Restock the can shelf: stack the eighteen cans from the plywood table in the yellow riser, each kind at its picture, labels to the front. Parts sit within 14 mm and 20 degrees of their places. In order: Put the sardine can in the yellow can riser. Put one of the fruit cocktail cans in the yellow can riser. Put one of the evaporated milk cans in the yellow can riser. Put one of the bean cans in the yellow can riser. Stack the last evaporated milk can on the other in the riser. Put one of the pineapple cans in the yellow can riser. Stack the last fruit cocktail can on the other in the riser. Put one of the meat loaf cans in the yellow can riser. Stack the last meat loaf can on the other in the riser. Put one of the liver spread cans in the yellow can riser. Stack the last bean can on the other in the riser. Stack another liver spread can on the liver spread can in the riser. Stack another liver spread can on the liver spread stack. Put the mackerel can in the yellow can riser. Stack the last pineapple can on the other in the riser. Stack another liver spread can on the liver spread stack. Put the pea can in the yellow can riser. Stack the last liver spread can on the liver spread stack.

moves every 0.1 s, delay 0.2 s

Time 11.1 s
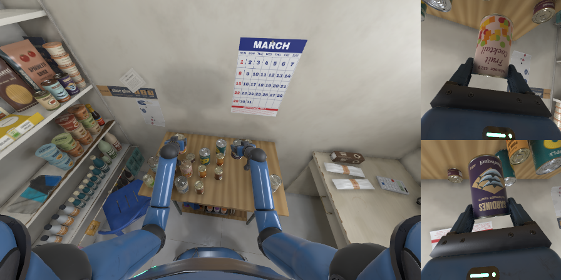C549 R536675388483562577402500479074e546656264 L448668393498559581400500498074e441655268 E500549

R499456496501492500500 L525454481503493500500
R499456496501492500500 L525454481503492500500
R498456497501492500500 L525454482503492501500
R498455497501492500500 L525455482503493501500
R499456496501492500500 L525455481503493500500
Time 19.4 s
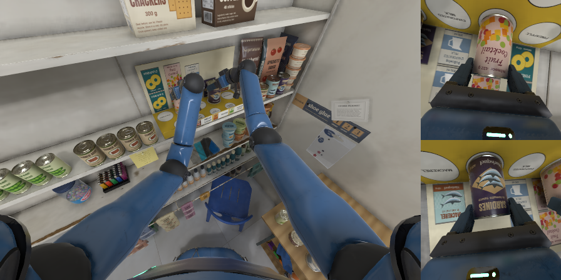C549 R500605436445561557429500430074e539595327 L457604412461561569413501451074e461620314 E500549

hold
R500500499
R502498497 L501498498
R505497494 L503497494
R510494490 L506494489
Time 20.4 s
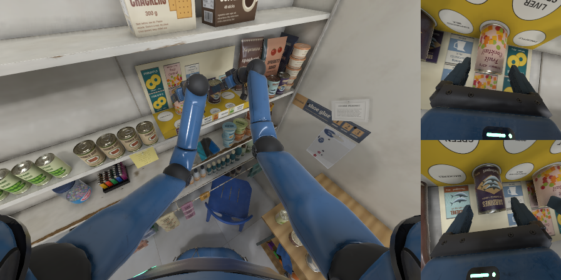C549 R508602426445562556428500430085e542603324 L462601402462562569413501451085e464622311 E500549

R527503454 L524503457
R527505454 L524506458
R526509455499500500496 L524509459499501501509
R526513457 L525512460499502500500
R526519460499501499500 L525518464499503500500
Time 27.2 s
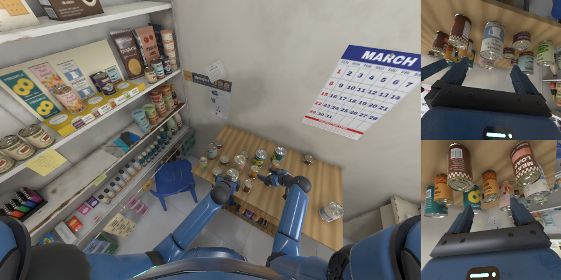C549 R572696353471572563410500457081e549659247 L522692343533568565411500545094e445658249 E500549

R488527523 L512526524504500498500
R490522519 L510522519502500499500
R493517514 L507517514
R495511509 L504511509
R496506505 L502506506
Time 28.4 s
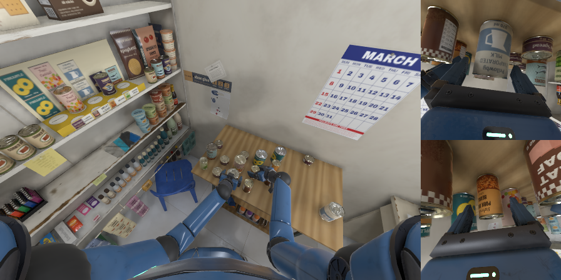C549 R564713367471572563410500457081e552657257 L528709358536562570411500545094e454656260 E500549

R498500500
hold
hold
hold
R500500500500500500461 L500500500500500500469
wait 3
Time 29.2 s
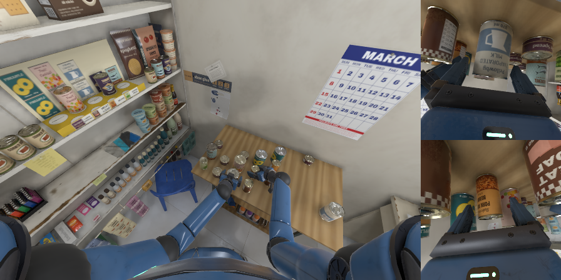C549 R564713367471572563410500457081e552657257 L529709358536562570411500545094e454656260 E500549

hold
hold
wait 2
R500498500 L500496499
R500495500 L500491499
R500489500 L500479501501499500500
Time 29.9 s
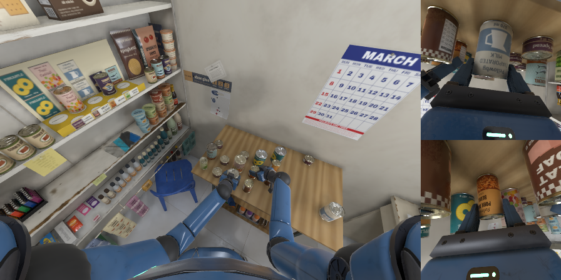C549 R564713367470572563410500457052e552657257 L529709358536562570411500545072e454656260 E500549

R500483499 L499467501
R499477499 L497456502501496499500
R498471499 L494449506501492499500
R496466499500501501500 L492446509501489500500
R494464499500502501500 L490446511501487500500
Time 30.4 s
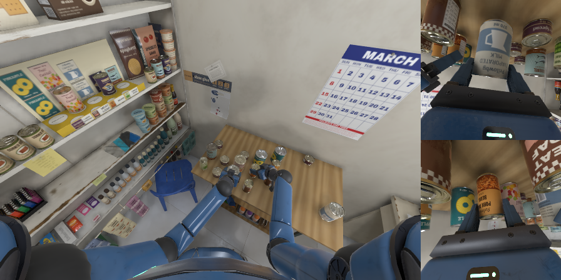C549 R564706367471572563410500457052e552657256 L528697358533562571409500542072e453656258 E500549

R492463499501503500500 L489446512501486499500
R491463499501503500500 L489445513501485499500
R491463499500503500500 L488445512500485500500
R490462499500504500500 L488445511500485500500
R490463499501504500500 L488446511501485500500
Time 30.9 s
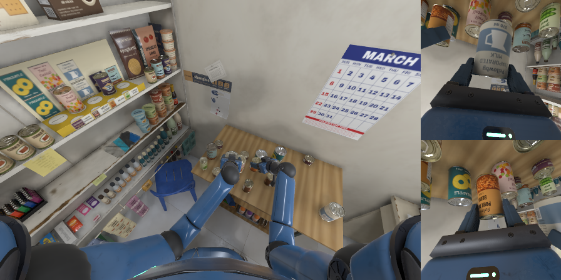C549 R561689366473572564408500461052e550658254 L523671363518562577403500523072e459654264 E500549

R490463498501503500500 L488445511501486500500
R491463498500503501500 L489445511501486500500
R490463499500504501500 L488445511501485500500
R491463499500504500500 L488445511501485500500
R490463498500503500500 L488445510501485500500
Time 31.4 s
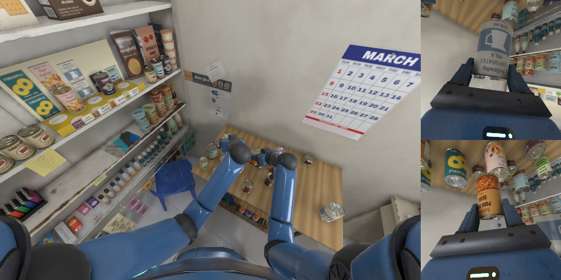C549 R556669366477572566406500467052e550657257 L517642369496562578400500496072e472645276 E500549

R491464498501503500500 L489446510501486500500
R491466498501503500500 L489446509501486500500
R492470499500502500500 L489449508501487500500
R494476499500502500500 L490455507501488500500
R496482499 L493465505500491500500
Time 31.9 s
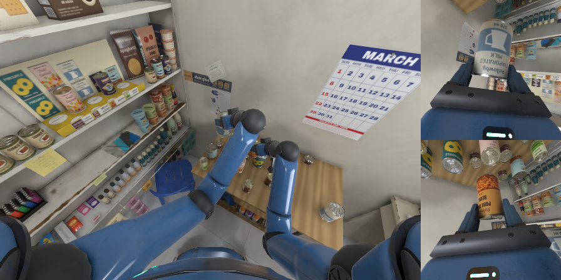C549 R550648365482572567403500474052e550655264 L510610376472562574406499465072e485629291 E500549

R497488499500501500500 L496476503500494500500
R498493499 L498487501501497500500
L499494499
hold
hold
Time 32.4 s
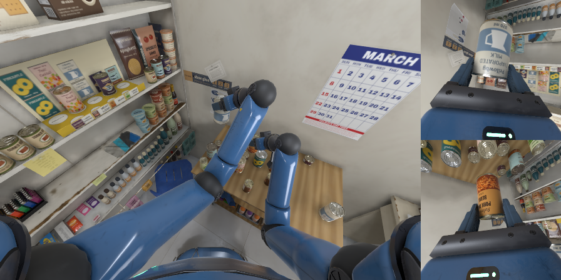C549 R548639365484572567403500477052e550654270 L506595379462562569413500452072e491616298 E500549

hold
hold
L499498499
L498498499
L498499499
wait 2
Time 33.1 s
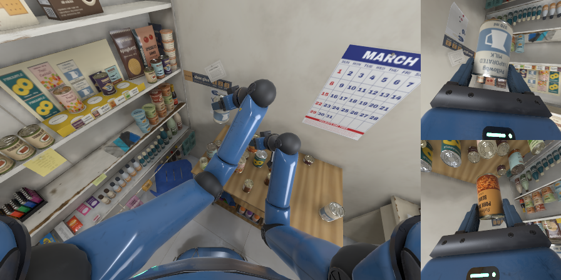C549 R548639366484572567403500477052e550654270 L506594379462561569412500452072e491616299 E500549

hold
B502501502
B505504507
B509507514
B514510521
B519513528
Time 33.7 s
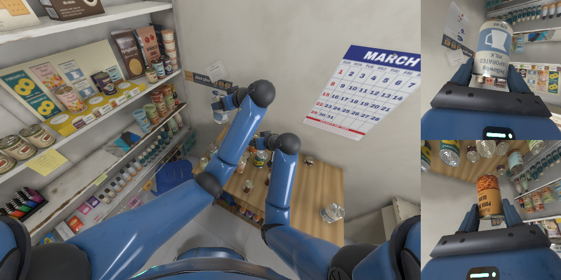C549 R548639366484572567403500477052e549654271 L506594379462561569412500452072e490616299 E500549

B522517534
B525519539
B528521543
B530523547
B531524549
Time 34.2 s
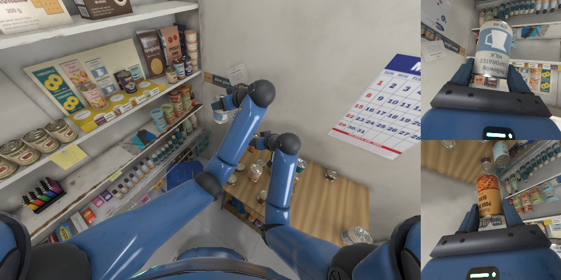C549 R548639366484572567403500477052e548654273 L506594379462561569412500452072e488616300 E500549

B532525550
B532525550
B531524550
R499498498 B530523548
B528522544
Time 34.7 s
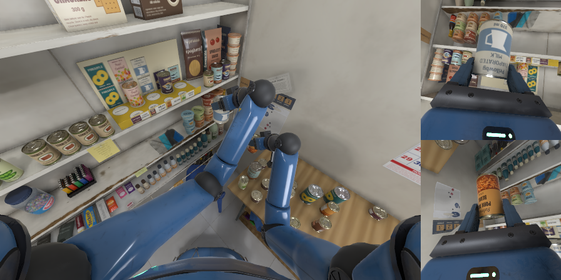C549 R548639365484572567403500477052e547654273 L506595379462562569412500452072e488616300 E500549

B526520540
B522517535
B519513530
B515510523
B510507516
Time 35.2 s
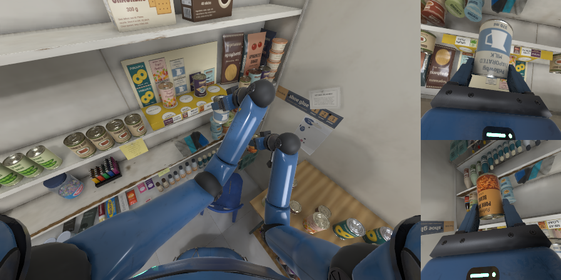C549 R548639365484572567403500477052e550654270 L506595379462562569412500452072e491616298 E500549

B505504509
hold
hold
hold
hold
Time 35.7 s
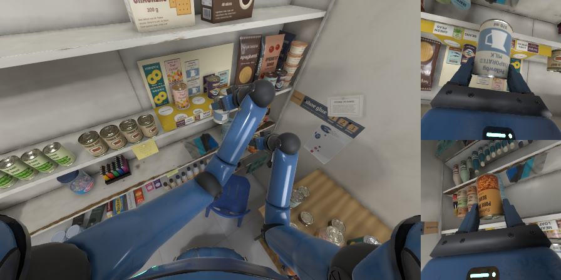C549 R548639365484572567403500477052e550654270 L506595379462562569412500452072e491616298 E500549

hold
hold
L495499508
L492499517
L485499530
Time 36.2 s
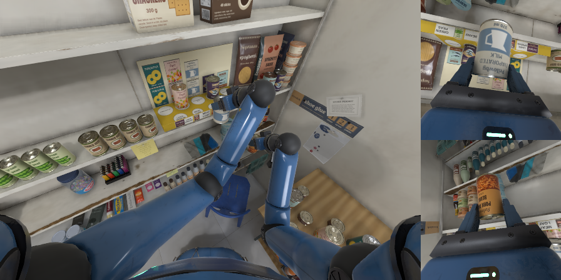C549 R548639365484572567403500477052e550654270 L506594379462561569412500452072e491616299 E500549

L479500540
L474499546
L472498548
L471497548
L472497547
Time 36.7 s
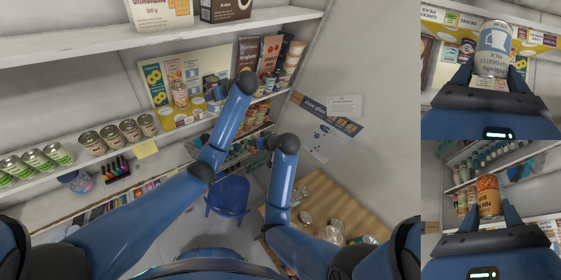C549 R548639366484572567403500477052e550654270 L498595395461562569413500451072e484611308 E500549

L473497546
L474497544501501500500
L478499537
L483503528
L489511519
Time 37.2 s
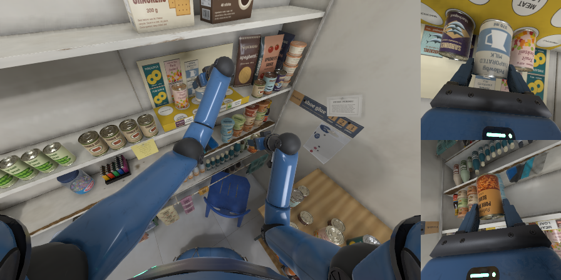C549 R548639365484572567403500477052e550654270 L484595422462562569413500451072e475597320 E500549

L493517510
L497519503
L500516500
L501511499
L500505498
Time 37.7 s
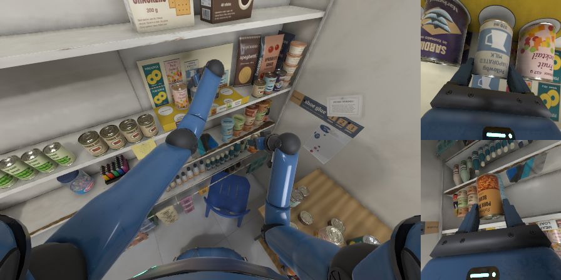C549 R548639365484572567403500477052e550654270 L477603435462561569412500452072e471593323 E500549

L500502498
hold
hold
L500501499499500500511
hold
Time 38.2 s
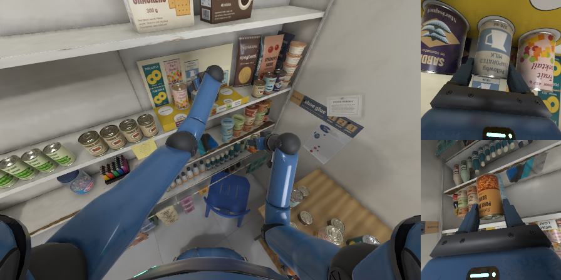C549 R548639366484572567403500477052e550654270 L477607435462561570412500452072e470595323 E500549

L500501499500500500500
hold
hold
L500499499
L501498497
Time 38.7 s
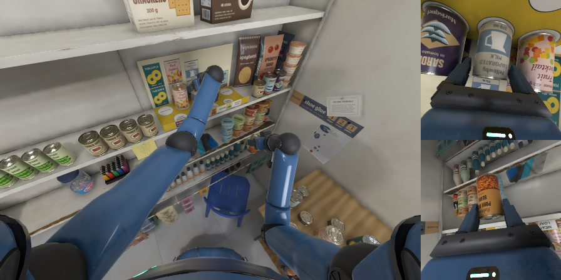C549 R548639366484572567403500477052e550654270 L477607435462561569412500452083e470595323 E500549

L503497493
L506494487
L511490480
L516488472
L520488464
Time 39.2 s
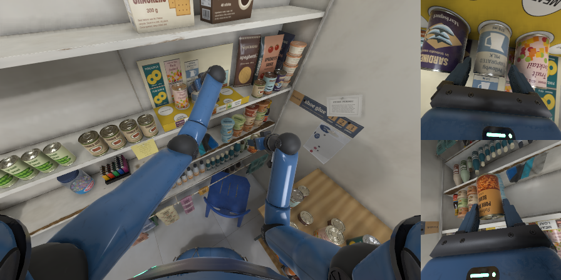C549 R548639366484572567403500477052e550654270 L478606432462561569412500452083e471598322 E500549

L524491458
L525497455
L525502454
L525505454
L524509456499501500511
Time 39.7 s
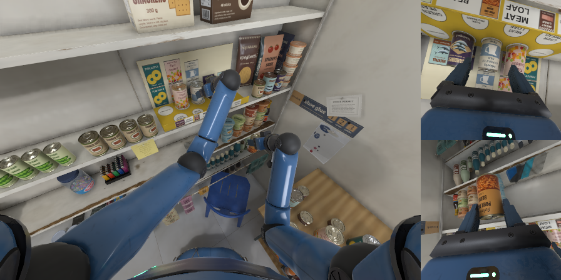C549 R548639366484572567403500477052e550654270 L490602410463561570412500452083e478609313 E500549

L522514457499503500500
L518521460499505500500
L514529465499507500500
R497496501 L509536469498510499500
R493490504500502500500 L505542472498512499500
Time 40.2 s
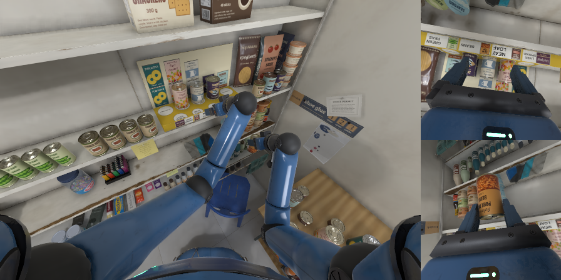C549 R548639366484572567403500477052e550654270 L501608388466562571410500457092e483623299 E500549

R485481509500504500500 L503545475498514499500
R477472515500505500500 L502546476497514500500
R473465519500506500500 L501547477497514500500
R471462520501506500500 L501547477498514499500
R470462520501506500500 L502546476498514499500
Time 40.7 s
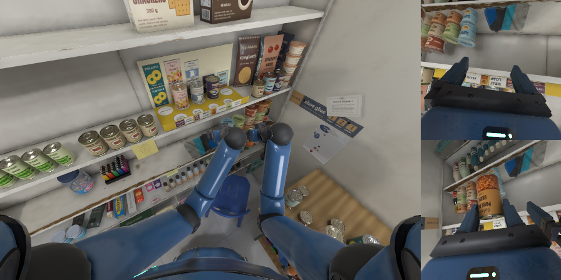C549 R542632370487572568402500482052e547650279 L504631373484565574402500479094e472642282 E500549

R470462520501507500500 L502546475497514500500
R471462520501507500500 L502546475497514500500
R471462521500506500500 L502546475498514500500
R470466524500506501500 L502546475498514500500
R470473529501505501500 L502547475498514500500
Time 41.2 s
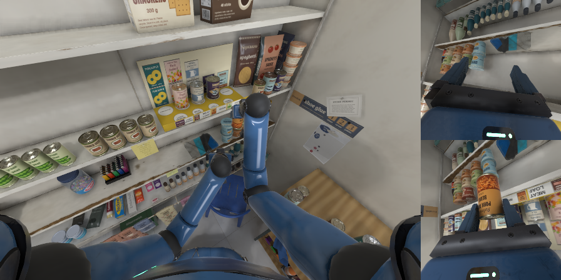C549 R526611382496572569400500494052e536637299 L505657360504568573400500506094e457654264 E500549

R471482535501503500500 L501543477498513500500
R473490541 L501538479498512501500
R475495543 L502528484498509501500
R476498543 L502519489499506500500
R479502538 L501510494499503500500
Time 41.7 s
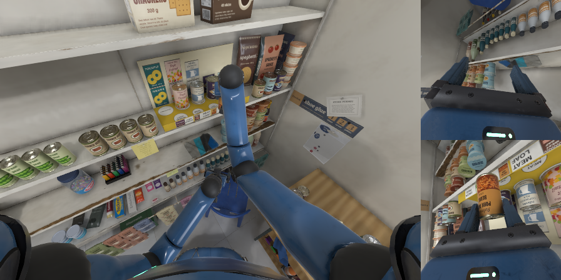C549 R509599402502572569400500502052e524620312 L506683346522571567405500532094e443658248 E500549

R484506529 L500503498
R489511519 L500500499
R494518511
R498522505
R500519501
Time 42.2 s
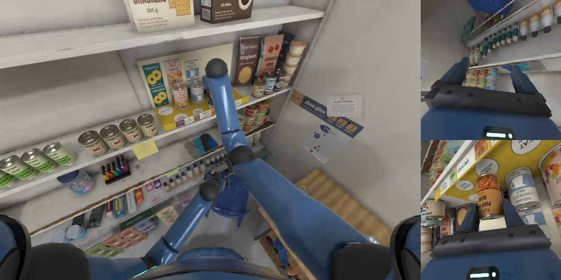C549 R500602419501572569400500502052e520608318 L506687344525572565407500536094e441659246 E500549

R501513500
R500509499
R500505499
hold
hold
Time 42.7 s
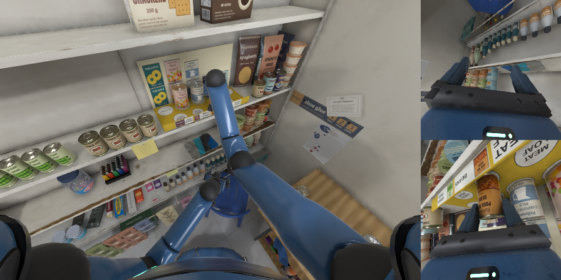C549 R500611420501572569400500502052e520612316 L506687344525572565407500536094e441659246 E500549

hold
hold
L501500499
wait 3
R500500500500501500515
hold
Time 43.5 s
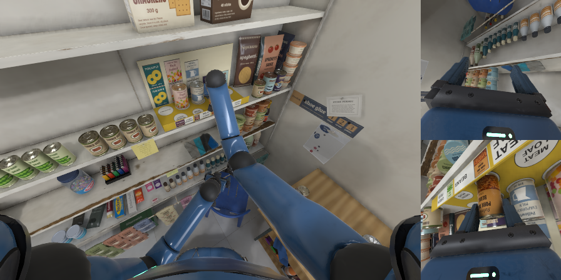C549 R500611420501572570400500502052e520613316 L506687344525572565407500536094e441659246 E500549

hold
hold
hold
hold
R500499497 L501499500
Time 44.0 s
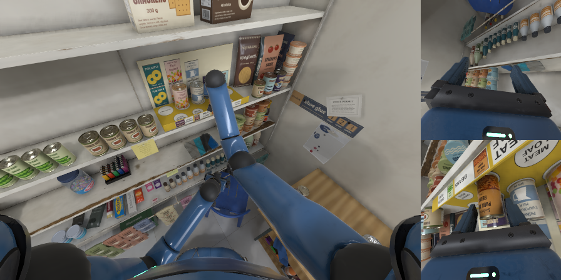C549 R500611420502572570400500503064e520613316 L506687344525572565407500536094e441659246 E500549

R500497492
R500493484 L502500500
R500490475 L502500501
R502487466 L503499501
R507487457 L503499500
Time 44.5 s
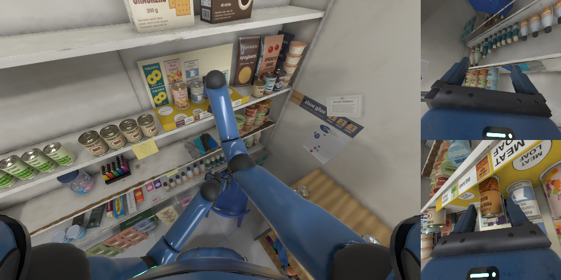C549 R499609415502572570400500503067e520615314 L507687344525572565407500536094e441659246 E500549

R514491453 L504500500
R523498453499502500500 L505500501
R532505456499505500500 L506500502
R537511461499509499500 L507500502
R539515468499513499527 L508500502
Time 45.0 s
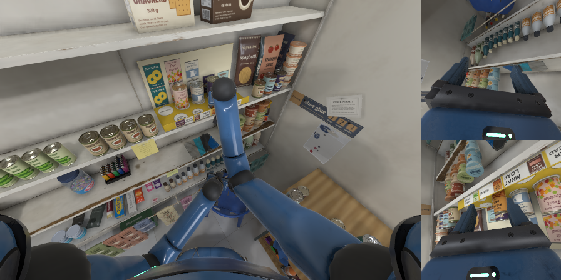C549 R507605391503572570400499505067e521626307 L509687345525572565407500536094e443659248 E500549

R538518475500516500500 L509499503
R537520480500518500500 L509499503
R537521482499520500500 L509500503
R537521483499520500500 L510500503
R537521483500519499500 L510499503
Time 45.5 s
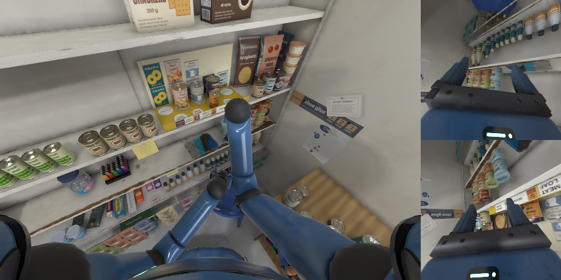C549 R527614376521572566405499531073e528638296 L514686346525572565407500536094e445658250 E500549

R537521482500519499500 L511499502
R536521482500519500500 L511500502
R537521482500519500500 L511500503
R536521482500519500500 L510500503
R535521482499519500500 L510499503
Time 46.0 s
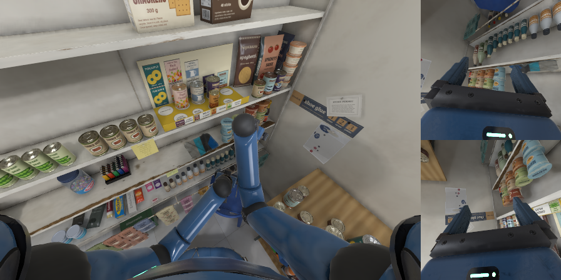C549 R547626366544572554423499563094e533645286 L520686348525572565407500536094e449657253 E500549

R536521481499520500500 L511499504
R536521481500520500500 L511500503
R535521482500519499500 L511500503
R534521481500518499500 L510500503
R534521481500519500500 L510499503
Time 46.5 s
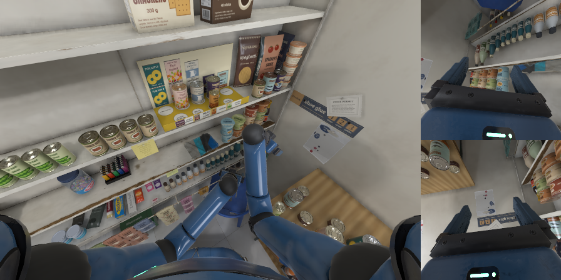C549 R565637356559572536448500585094e540650279 L525686349525572565407500536094e453656257 E500549

R534520481500519500500 L510499502
R534521481500519500500 L510500502
R534521481500519500500 L509500503
R534520481500519500500 L508499503
R533520480500519500500 L507500502
